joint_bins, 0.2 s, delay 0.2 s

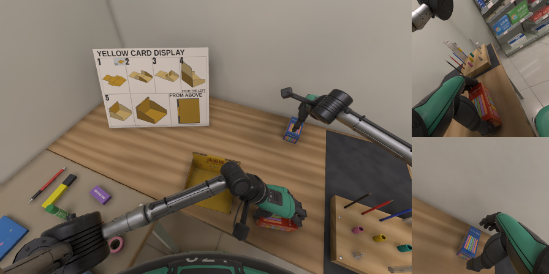R joints 32 57 -42 105 18 -68 74, 547 -326 123, 20 0 -98, 86 -48 18, 85, tips 15 -3 124, 21 97 126, 4 97 125, -13 97 122, -28 98 106. L joints 27 9 -68 98 52 -58 -36, 237 -197 33, -3 -18 -98, 18 97 -18, 96, tips 16 7 124, 21 -107 123, 4 -105 125, -13 -106 122, -28 -101 104. Torso joints 344. Base. Head 0 49. Camera 94 0 575, 63 0 -78, 0 -100 0

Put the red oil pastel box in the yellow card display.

128 129 128 128 128 129 128 227 128 128 128 128 128 128 128 128 128 128 128 128 128 128 128 110 136 140 157 86 119 172 221 128 126 128 128 128 128 128 128 128 128 127 127 128 128 128 128 128 128 128 128 128
